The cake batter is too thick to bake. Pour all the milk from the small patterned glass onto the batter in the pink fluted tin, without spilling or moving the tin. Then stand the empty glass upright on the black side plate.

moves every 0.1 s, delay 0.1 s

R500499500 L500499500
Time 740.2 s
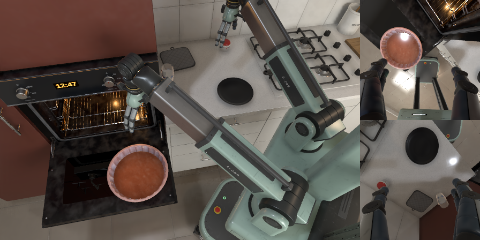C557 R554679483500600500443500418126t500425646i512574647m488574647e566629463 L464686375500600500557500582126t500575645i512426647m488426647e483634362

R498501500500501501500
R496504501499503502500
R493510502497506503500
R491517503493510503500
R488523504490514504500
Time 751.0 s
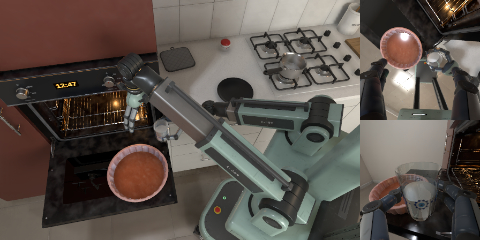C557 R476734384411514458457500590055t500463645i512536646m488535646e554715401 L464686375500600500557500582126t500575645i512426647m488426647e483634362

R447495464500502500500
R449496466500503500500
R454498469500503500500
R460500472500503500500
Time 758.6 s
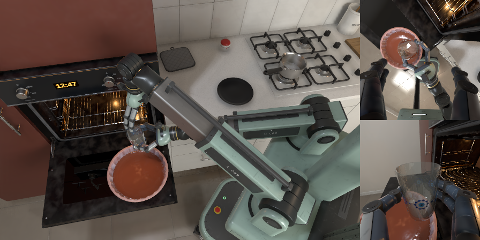C557 R455722371403523501501500600055t500463645i512536646m488535646e538702370 L464686375500600500557500582126t500575645i512426647m488426647e483634362

R524490522501524502500
R524493522502524502500
R523497522502523503500
R522501523502523503500
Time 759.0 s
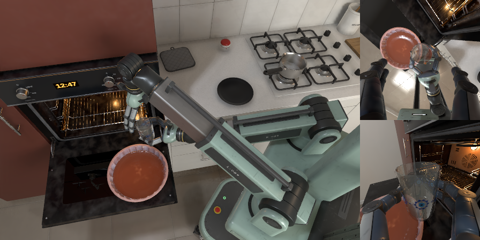C557 R464719379407521529529499596055t500463645i512536646m488535646e545700364 L464686375500600500557500582126t500575645i512426647m488426647e483634362

R523503523501523503500
R526504524501523503500
R530506525501523502500
R532507526501523502500
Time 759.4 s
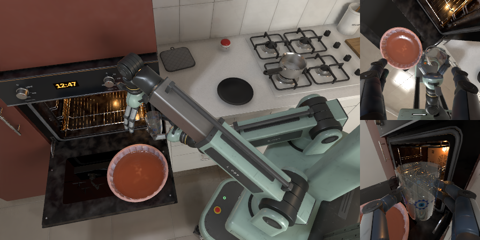C557 R473720388417517554554499584055t500463645i512536646m488535646e547702359 L464686375500600500557500582126t500575645i512426647m488426647e483634362

R535508527501524502500
R537509529501524502500
R539509530501524502500
R540510531501523501500
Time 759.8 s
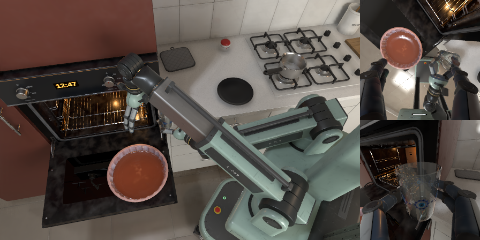C557 R486723398436514575576500565055t500463645i512536646m488535646e548706356 L464686375500600500557500582126t500575645i512426647m488426647e483634362

R542511533501523501500
R543511534500523500500
R545511536500524500500
R545510537500524500500
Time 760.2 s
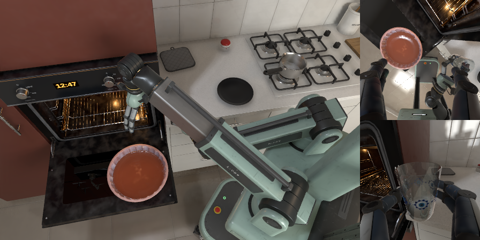C557 R501727410459513590591501542055t500463645i512536646m488535646e550709358 L464686375500600500557500582126t500575645i512426647m488426647e483634362

R546510538500523499500
R546509538499523499500
R547508539499523499500
R548507540500522499500
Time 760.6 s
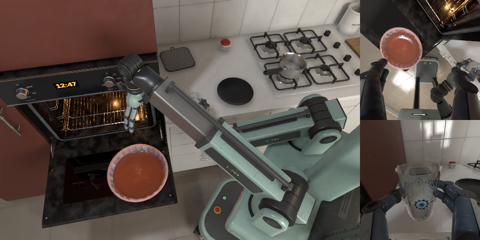C557 R518731424486514598599500514055t500463645i512536646m488535646e550712364 L464686375500600500557500582126t500575645i512426647m488426647e483634362

R548506541500522499500
R549505541500522500500
R549503540500521500500
R548503538500520500500
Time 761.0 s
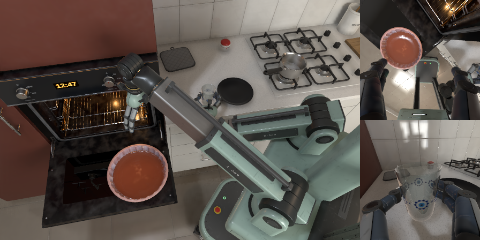C557 R536733439513514598599500487055t500463645i512536646m488535646e551714375 L464686375500600500557500582126t500575645i512426647m488426647e483634362

R543502532500518500500
R536501526500515500500
R526500518500510500500
R517500512500507500500
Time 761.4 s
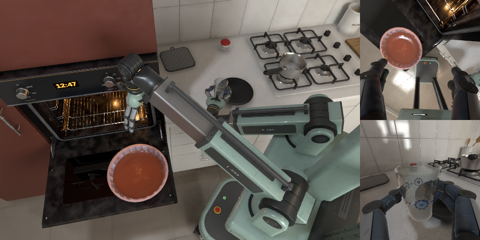C557 R551734450533513594594500467055t500463645i512536646m488535646e553715386 L464686375500600500557500582126t500575645i512426647m488426647e483634362

R509500506
hold
hold
hold
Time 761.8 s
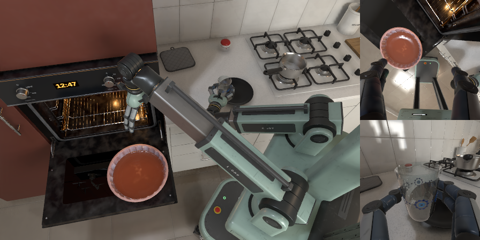C557 R555734452537513592593500463055t500463645i512536646m488535646e554715389 L464686375500600500557500582126t500575645i512426647m488426647e483634362

hold
hold
hold
R499499499
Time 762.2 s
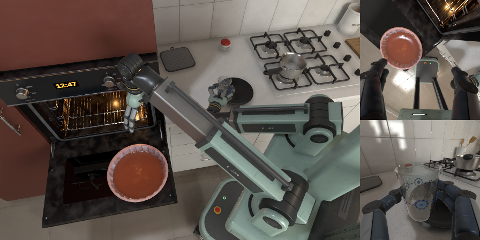C557 R555734452537513592593500463055t500463645i512536646m488535646e554715389 L464686375500600500557500582126t500575645i512426647m488426647e483634362

hold
hold
hold
R505499503500502500500
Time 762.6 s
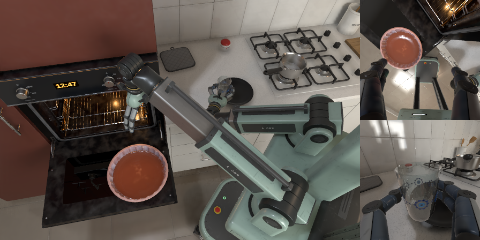C557 R554734452537514592593500463055t500463645i512536646m488535646e554715389 L464686375500600500557500582126t500575645i512426647m488426647e483634362

R512500508500504500500
R524501515500508500500
R534502520500511500500
R539503521500513500500
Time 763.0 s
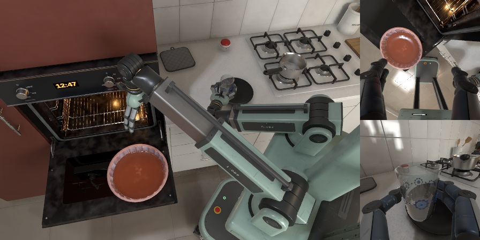C557 R560735455542514590590500457055t500463645i512536646m488535646e555716392 L464686375500600500557500582126t500575645i512426647m488426647e483634362

R538505519500513501500
R531508517500511501500
R523512514500508500500
R513515510500505500500
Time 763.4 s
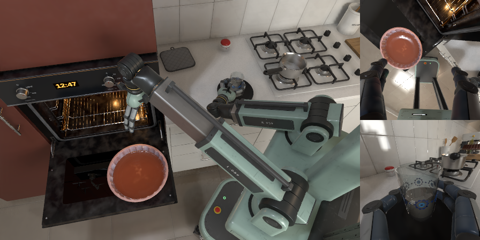C557 R573737462555514582583500445055t500463645i512536646m488535646e559717400 L464686375500600500557500582126t500575645i512426647m488426647e483634362

R506517505
R502516502
R500513500
R500509499
